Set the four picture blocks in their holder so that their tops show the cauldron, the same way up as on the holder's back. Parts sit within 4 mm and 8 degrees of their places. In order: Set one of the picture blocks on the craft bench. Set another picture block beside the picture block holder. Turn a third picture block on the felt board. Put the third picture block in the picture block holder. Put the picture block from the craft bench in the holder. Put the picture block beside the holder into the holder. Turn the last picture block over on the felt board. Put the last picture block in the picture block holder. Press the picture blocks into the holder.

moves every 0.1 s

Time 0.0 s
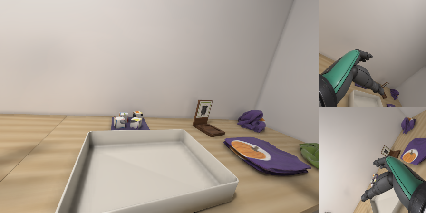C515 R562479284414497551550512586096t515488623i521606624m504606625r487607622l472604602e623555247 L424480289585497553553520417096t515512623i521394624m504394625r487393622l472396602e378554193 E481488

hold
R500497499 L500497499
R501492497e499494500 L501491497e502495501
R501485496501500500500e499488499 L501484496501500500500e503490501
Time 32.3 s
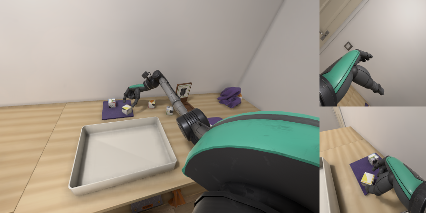C536 R468604391468582452417500556032t515515624i515579625m507543574r490540566l479539560e537574326 L372485268545497589588520457096t515512623i521394624m504394625r487393622l472396602e395561168 E452531

R498508498500501499500
R497513497
R498515497t500503500i500497500
R499514498t500509500i500495500
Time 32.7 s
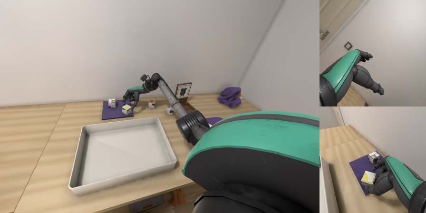C536 R467608390468582453418501557031t515515624i515578625m507543574r490540566l479539560e537575325 L372485268545497589588520457096t515512623i521394624m504394625r487393622l472396602e395561168 E452531

R500510500t500505500i500495500
R500505500t500504500i500495500
Rt500504500i500494500
Rt500499500i500499500
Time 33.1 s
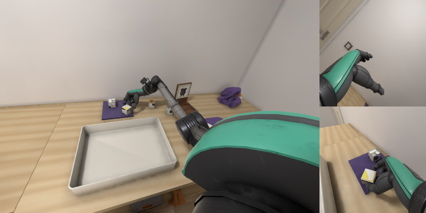C536 R467611390468582453418501557022t515521625i515573626m507543574r490540566l479539560e536576325 L372485268545497589588520457096t515512623i521394624m504394625r487393622l472396602e395561168 E452531

Rt500508498i501492498m500500499r500500499l500500499
Rt501516496i502483496m500500497r500500497l500500497
R504499500502501499500t502520495i503480495l501500497
R510496501506503497500t501517496i502483496m500500497r500500497
R520492501511505492500m500500497r500500497l501501498
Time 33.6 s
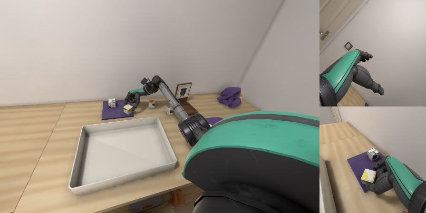C536 R469611390469584456419500559020t515522624i515571625m507543571r490540563l479539557e539577324 L372485268545497589588520457096t515512623i521394624m504394625r487393622l472396602e395561168 E452531

R530488501517507487500t501515497i501485497m500500497r500500497l500500498
R542485501522509482500t502514497m500500497r500500497l500500498
R551482502527511477500i502486497m500500497r500500497l500500498
R557480503530512473500m500500497l500501498
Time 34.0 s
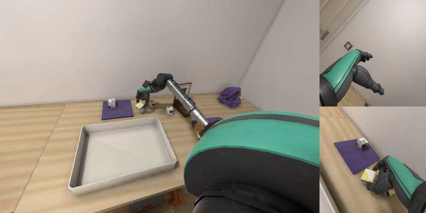C536 R488605393492599492429500570021t515522624i515571625m507544567r491540559l479540554e559579319 L372485268545497589588520457096t515512623i521394624m504394625r487393622l472396602e395561168 E452531

R558480503530513470500t501513497m500500497r500501498l500501498
R559481504528513468500
R559483505527513466500t501513498i502487497m500501498r499501499l500501498
R559484508524513466500m500501498r499501499
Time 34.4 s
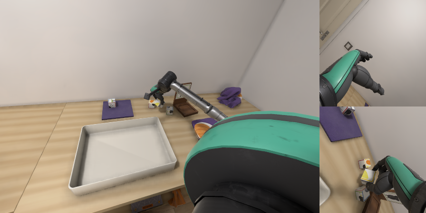C536 R511598396532592524441499581021t515522624i515571625m507544564r490541558l479541552e577570315 L372485268545497589588520457096t515512623i521394624m504394625r487393622l472396602e395561168 E452531

R560486512521512469500
R562489516516510474500m500501499r500501499
R563492520512508479500
R561497522508506485500
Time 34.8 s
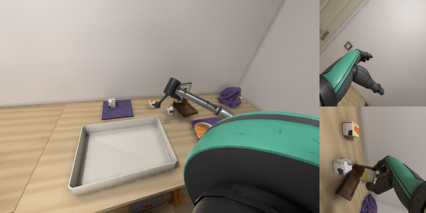C536 R536592401565566537452499588022t515521624i516571625m507545563r490542556l478542551e584564312 L372485268545497589588520457096t515512623i521394624m504394625r487393622l472396602e395561168 E452531

R556503524504503490500r500502499
R547511521502502494500
R536518517
R524524511501501498500
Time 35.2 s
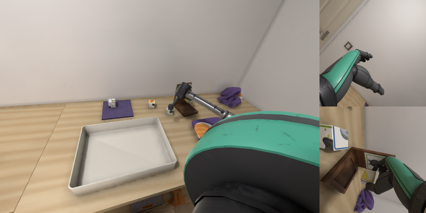C536 R557597410573558537455499589022t515521624i516571625m507545563r490543556l478542551e588566307 L372485268545497589588520457096t515512623i521394624m504394625r487393622l472396602e395561168 E452531

R513526505
R505523502
R502517500
R500511500
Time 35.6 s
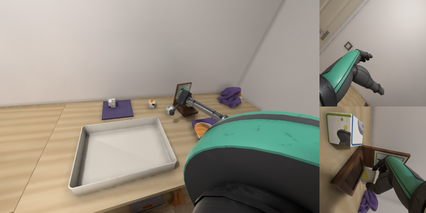C536 R559605411573557537455499589022t515521624i516571625m507545563r490543556l478542551e587569306 L372485268545497589588520457096t515512623i521394624m504394625r487393622l472396602e395561168 E452531

hold
R500501500
hold
hold
R498500501501501499500
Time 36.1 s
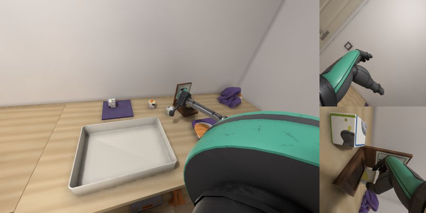C536 R559606411573557537455499589022t515521624i516571625m507545563r490543556l478542551e587569306 L372485268545497589588520457096t515512623i521394624m504394625r487393622l472396602e395561168 E452531

R496501503e497496507
R495502505502501498500
R496502505502501498500
R498503503
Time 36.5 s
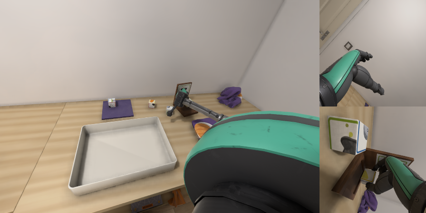C537 R558607413575554537457498590022t515521624i516571625m507545563r490543556l478542551e586568308 L373485268545497589588520457096t515512623i521394624m504394625r487393622l472396602e395561168 E452531

R499504501
R500505500
R500505500
R501506502
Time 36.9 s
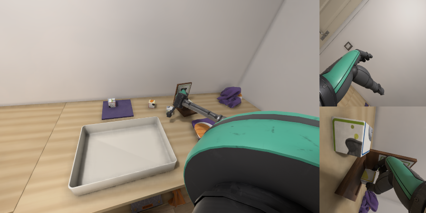C537 R558609413575554537457498590022t515521624i516571625m507545563r490543556l478542551e585568309 L373485268545497589588520457096t515512623i521394624m504394625r487393622l472396602e395561168 E452531

R501506503t501510498i501491498
R501505503t500503500i500497500
R500503501500500500500t500499500i500501500
Rt500499500i500501500
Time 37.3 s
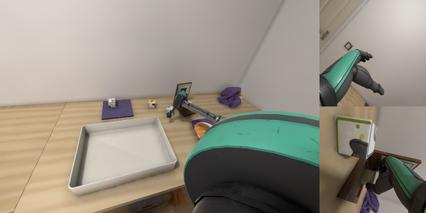C537 R558611414576554537457498590024t515520625i515573626m507545563r490543556l478542551e584569309 L373485268545497589588520457096t515512623i521394624m504394625r487393622l472396602e395561168 E452531

Rt500498500i500502500
R501500500t500498500i500502500
Rt500497500i500503500
Ri500502500m500499503r500499502l500499501
R499498500m500499506r500496504l500498505
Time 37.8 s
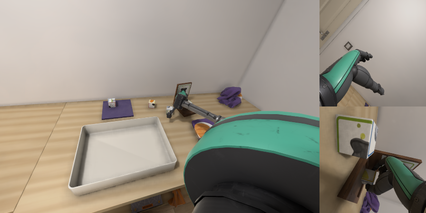C537 R558611414576554537457498590028t515517625i515576626m507545563r490543556l478541551e584569309 L373485268545497589588520457096t515512623i521394624m504394625r487393622l472396602e395561168 E452531

R498494499r500499505l500499504
R495488497m500500506r500499503l501498504
R493481495m500499505r500500502l501499503
R492477491m500499505r500500502l501499503
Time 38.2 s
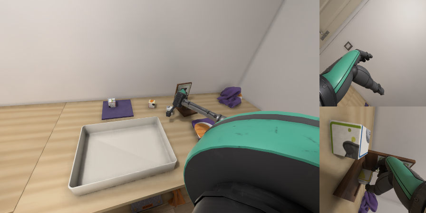C537 R557608413575554537457498590028t515517625i515576626m507544570r490541561l478539556e585568309 L373485268545497589588520457096t515512623i521394624m504394625r487393622l472396602e395561168 E452531

R494476485499501501500r500500502
R493478481497502505500t500497500i500503500r500500502l500500502
R488482481495504511500r500500502
R480488485492506518500t500498500r500500502e494503503
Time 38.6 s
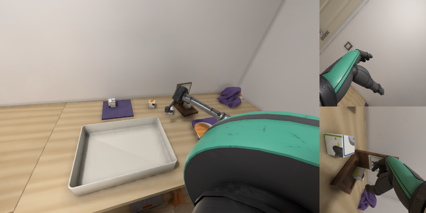C536 R553598406572561533459498591031t515515625i515578626m507543574r490541564l479539559e586568307 L373485268545497589588520457096t515512623i521394624m504394625r487393622l472396602e395561168 E452531

R470493492489509526500r500500502e486504511
R460496499488511533500l500500501e477506517
R452499505487513539500
R448498510488513542500
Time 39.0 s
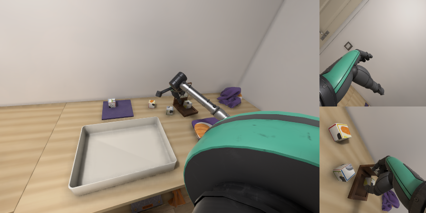C536 R539598404548586516471498596032t515514625i515579626m507543574r490541565l478539559e578571313 L372485268545497589588520457096t515512623i521394624m504394625r487393622l472396602e395561168 E452531

R447500510490513544500
R450502509493513544500
R456507507495512544500
R466511506497511540500
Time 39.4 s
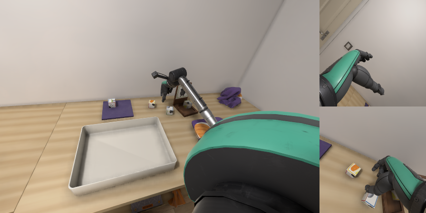C536 R513600408483599500493499600032t515514625i515579626m507543574r490541566l478539560e564581315 L372485268545497589588520457096t515512623i521394624m504394625r487393622l472396602e395561168 E452531

R476514504498510535500
R485513503499508527500
R494512501500506519500
R499508500501504511500
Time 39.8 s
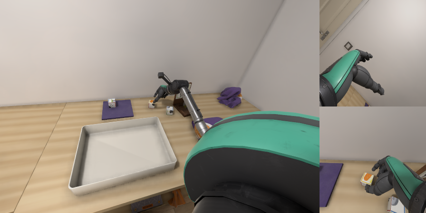C536 R505604409446584502505500600032t515514625i515579626m507543574r490541566l478539560e558590308 L372485268545497589588520457096t515512623i521394624m504394625r487393622l472396602e395561168 E452531

hold
R500500500
hold
hold
R499504500
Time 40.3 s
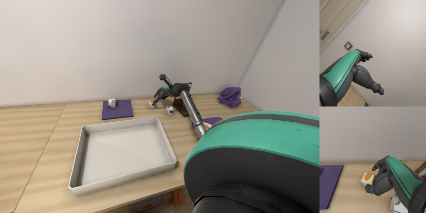C536 R505605409443582504506500600032t515514625i515579626m507543574r490541566l478539560e558592306 L372485268545497589588520457096t515512623i521394624m504394625r487393622l472396602e395561168 E452531

R497509501500499499500
R495516502
R495518502500500499500t500503500i500497500
R497516501t500509500i500492500
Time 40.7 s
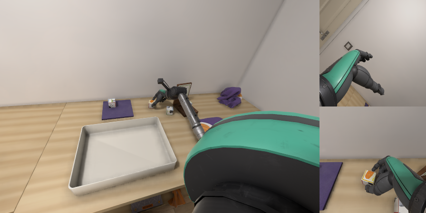C536 R503612410444583503506500600030t515516625i515578626m507543574r490541566l478539560e557592306 L372485268545497589588520457096t515512623i521394624m504394625r487393622l472396602e395561168 E452531

R499510500t500503500i500498500
R500506500t501510498i501490498m500500499r500500499l501501498
Rt500503500i500496500m499500500r500500501l501500500
Rt500499500i499500500
Rt500508499i500492499m500500499r500500499l500500499
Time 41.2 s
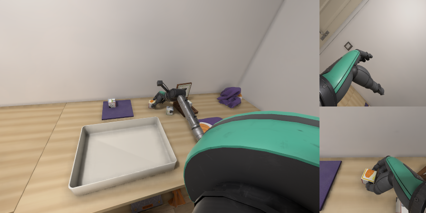C536 R503614410444583504506500600023t515520624i515573626m506543574r490541566l479539560e556593306 L372485268545497589588520457096t515512623i521394624m504394625r487393622l472396602e395561168 E452531

Rt501517496i502483496m500500497r500500497l500500497
R500498500t501520495i502481495
R500494500t501517496i502484496m500500497r500500497l501500497
R501488500500499499500i502483496m500500497r500500497
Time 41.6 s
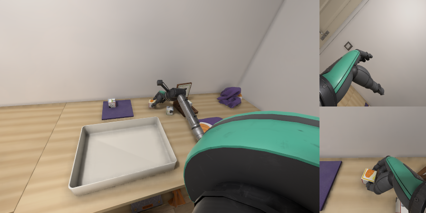C536 R503613410444583503506500600020t515522624i515572625m506543570r490541562l479539556e556593306 L372485268545497589588520457096t515512623i521394624m504394625r487393622l472396602e395561168 E452531

R502482499500498498500t501515497i502484497m500500497l501501498
R506478498500494496500i502485497m500500497r500500497l500500498
R511475497500489492500t501514497i502486497m500500497l500500498
R518477496501482486500m500500497r499500497l500500498
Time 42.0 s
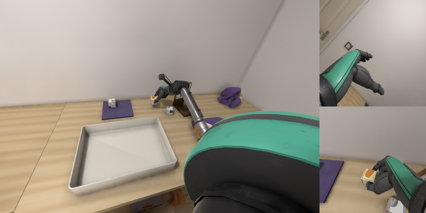C536 R506604409451587498495500600020t515522624i516572625m506543566r491540559l479539553e559589309 L372485268545497589588520457096t515512623i521394624m504394625r487393622l472396602e395561168 E452531

R524481494503474480500m500500497l500501498
R529486492506468477500
R532489490509465475500t501513498i501487497m500501498r500501499l500501499
R534490489513463476500l500501499
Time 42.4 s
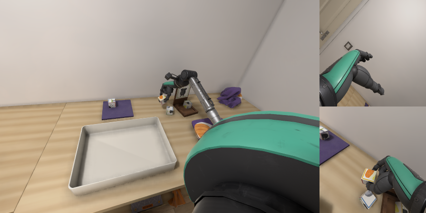C536 R519599405485599492452499588021t515522624i515572625m506544563r490541557l478540552e568578314 L372485268545497589588520457096t515512623i521394624m504394625r487393622l472396602e395561168 E452531

R536490488517462477500m500502499r500501499
R539491488519462479500r500501499l500501499
R543492489522463482500
R548492491524463485500
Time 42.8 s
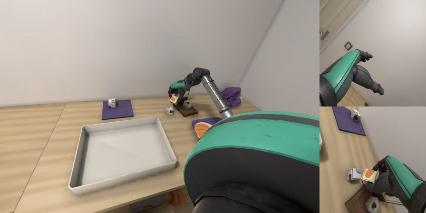C536 R534596402509598515418499557022t515522625i515571625m506545562r490542556l478542551e578575310 L372485268545497589588520457096t515512623i521394624m504394625r487393622l472396602e395561168 E452531

R554493493526462488500r500501499
R557495495526462491500
R557500496527464495500
R550508497526465499500
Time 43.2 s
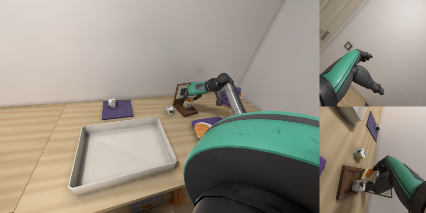C536 R558593401500582558400499501022t515522625i515571625m506545562r490543556l478542551e584580300 L372485268545497589588520457096t515512623i521394624m504394625r487393622l472396602e395561168 E452531

R540518498525467502500
R528524500522471504500
R516528500518476504500
R508525501513482504500
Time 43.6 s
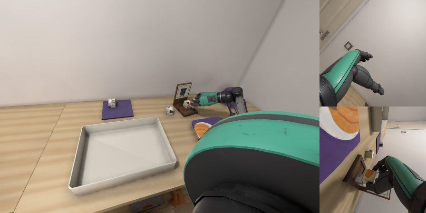C536 R567602401470562573407499463022t515522625i515571625m506545562r490543556l478542551e582582299 L372485268545497589588520457096t515512623i521394624m504394625r487393622l472396602e395561168 E452531

R503520500508488503500
R502511500505493502500
R500505500
R500501500
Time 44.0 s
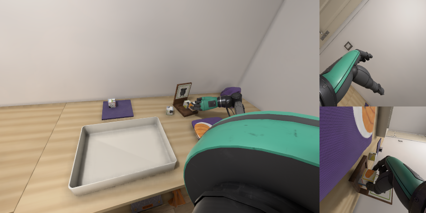C536 R567606401462556574411499455022t515522625i515571625m506545562r490543556l478542551e581581301 L372485268545497589588520457096t515512623i521394624m504394625r487393622l472396602e395561168 E452531

hold
hold
R499501502502500501500
R497503504504500502500
R495505506506500503500
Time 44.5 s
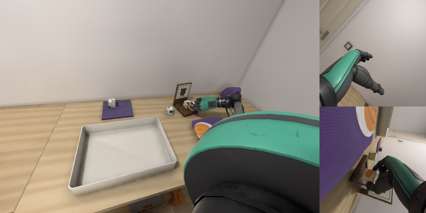C536 R567607402462554575411499455022t515522625i515571625m506545562r490543556l478542550e580582302 L372485268545497589588520457096t515512623i521394624m504394625r487393622l472396602e395561168 E452531

R495504506506501504500
R497504504
R500504501
R500505500
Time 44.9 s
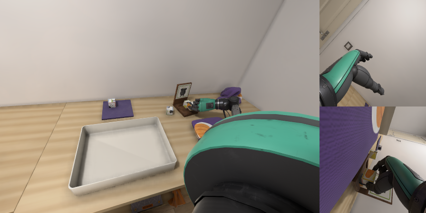C536 R565609403461548578410499456022t515522625i515571625m506545562r490543556l478542551e579583302 L372485268545497589588520457096t515512623i521394624m504394625r487393622l472396602e395561168 E452531

R500506500
R502505501496500497500
R503504501492500495500t501510498i501490498
R503503501493500496500t500503499i500497499
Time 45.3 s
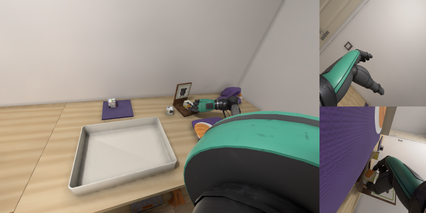C536 R566611404462554576410499455022t515522625i515571625m506545562r490543556l478542550e579581303 L372485268545497589588520457096t515512623i521394624m504394625r487393622l472396602e395561168 E452531

R501503500t500499500i500501500
Rt500499500i500501500
Rt500498500i500502500
Rt500498500i500502500
Rt500497500i500503500
Rm500499503r500499502l500499502
R500498499m500498507r500499503l500499503
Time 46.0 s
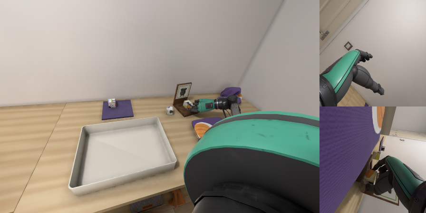C536 R566612404463556574410499456028t514517624i515576625m506545563r490542556l478541551e579581304 L372485268545497589588520457096t515512623i521394624m504394625r487393622l472396602e395561168 E452531

R500495499m500498507r500498507l501498506
R500490499m500499507l500500504
R501484499m500500505r500499503l500500502
R502480495t501497500i500503500r500500502l500500502
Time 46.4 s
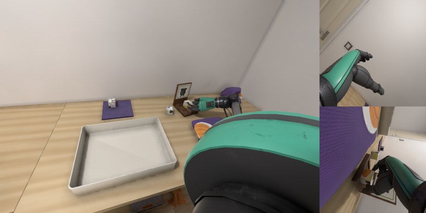C536 R567608403463556574410499456028t514517624i515576625m506543572r490540562l478540556e580581303 L372485268545497589588520457096t515512623i521394624m504394625r487393622l472396602e395561168 E452531

R503479488m500501502r500500502
R498484481500503500500
R489491478500507500500m500500501r500500502l500500502
R475498478499511500500r500500502
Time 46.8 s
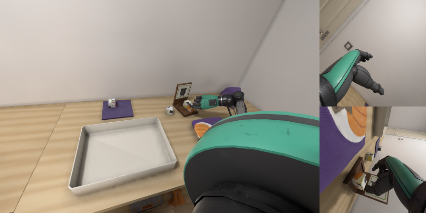C536 R566602398465556575409500458032t515514624i515579625m506544574r490540564l478540558e581585295 L372485268545497589588520457096t515512623i521394624m504394625r487393622l472396602e395561168 E452531

R460502481499515500500l501500501
R447505485500519500500l501499501
R438506489500521500500
R438505492500520501500
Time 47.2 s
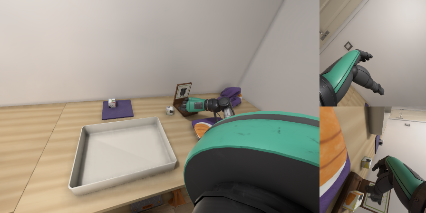C536 R547604391487558581401500484032t515514624i515579625m506544574r490540566l479539560e574597280 L372485268545497589588520457096t515512623i521394624m504394625r487393622l472396602e395561168 E452531

R446504494500517501500
R458502495501513500500
R471501497501509500500
R483501498500506500500
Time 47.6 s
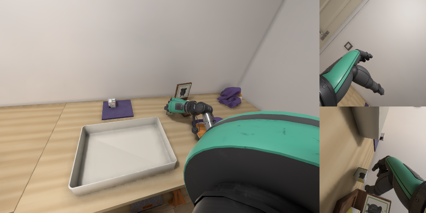C536 R530605390504557582400500504033t515514624i515579625m506544574r490540566l479539560e566603275 L372485268545497589588520457096t515512623i521394624m504394625r487393622l472396602e395561168 E452531

hold
hold
hold
R501504502
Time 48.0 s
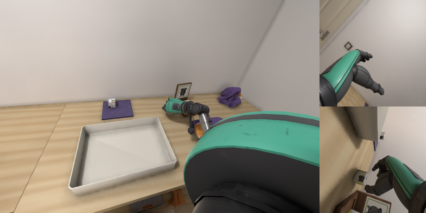C536 R528605389506557582400500507033t515514624i515579625m506544574r490540566l479539560e565603275 L372485268545497589588520457096t515512623i521394624m504394625r487393622l472396602e395561168 E452531

R502510504500499500500
R502517505
R502520505500499500500t500503500i500497500
R501518503t500509500i500492500
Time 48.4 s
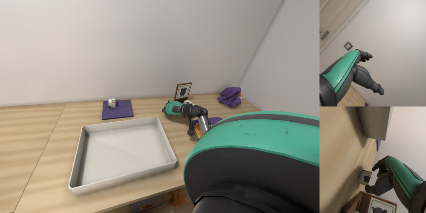C536 R529611391505557582400500506032t515514624i515579625m506544574r490540566l479539560e565603274 L372485268545497589588520457096t515512623i521394624m504394625r487393622l472396602e395561168 E452531

R501512502t500503500i500498500
R500506500t500510499i501491499m500500498r500500498l500500498
R500502500t500502500i500496500m500501500r499500500l500500499
Rt499500500i500499500m500500501l500500501
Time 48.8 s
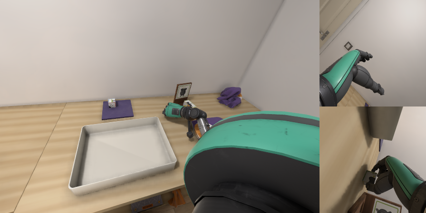C536 R529615392505557582400500505023t515520625i515573625m506544574r490540566l479539559e565603274 L372485268545497589588520457096t515512623i521394624m504394625r487393622l472396602e395561168 E452531

Rt501507499i501493499m500499500r500501500l500501500
Rt501516496i502484496m500500497r500500497l500500498
R500498500t502520495i502481495m500500497l501500497
R500494500t502517496i502484496m500500497r500500497l501501497
R501488500499500500500m500500497r500500497
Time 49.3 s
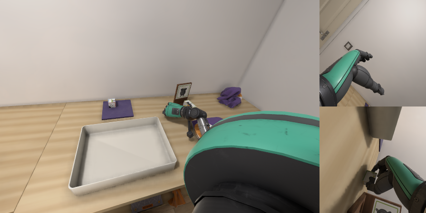C536 R529614392505557582400500505020t516522624i515572625m506543571r490540563l479539557e565603274 L372485268545497589588520457096t515512623i521394624m504394625r487393622l472396602e395561168 E452531

R501482501498501500500t501515497m500500497l501501498
R502478502494504501500t500514497i501485497m500500497r500500497l500500498
R505476505488508501500i501486497m500500497l500500498e497496523
R509478509480513503500m500500497r500501497l500500498
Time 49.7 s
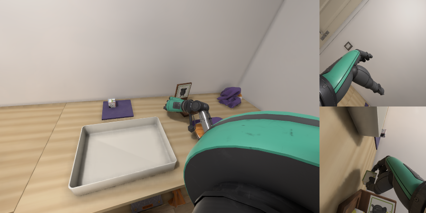C536 R530607392507562578400500509021t515522624i515572625m506543568r490540560l479540554e565602280 L372485268545497589588520457096t515512623i521394624m504394625r487393622l472396602e395561168 E452531

R512481513473518505500t501513497i501487497m500500497r500501497l500501498
R516486516468523508500
R519489518465525511500m500501498r500501498l500501498
R521491519464526516500r500501499
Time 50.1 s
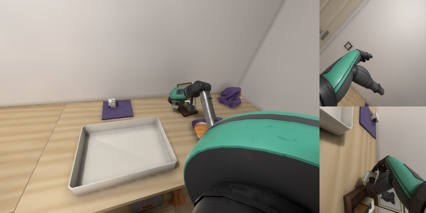C536 R536601397516591539408500539021t515522624i515572625m506544564r490541557l478541552e563594299 L372485268545497589588520457096t515512623i521394624m504394625r487393622l472396602e395561168 E452531

R522492519465527519500
R523493518467527522500m500501499r499502499
R524494517470526525500
R524497516474525527500
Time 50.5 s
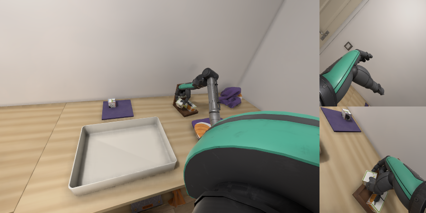C536 R544599402491599491429500570021t515522624i515572625m506545563r490543556l478542551e561582315 L372485268545497589588520457096t515512623i521394624m504394625r487393622l472396602e395561168 E452531

R522502514478523526500
R518507511483520523500
R514510508488515518500
R510511505493510511500
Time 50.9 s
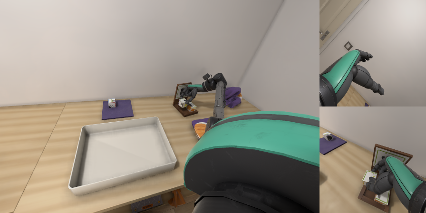C536 R550600406457587475450500586022t515522624i515572625m506545563r489543556l478542551e561574321 L372485268545497589588520457096t515512623i521394624m504394625r487393622l472396602e395561168 E452531

R505510502497505505500
R502508501499502502500
hold
hold
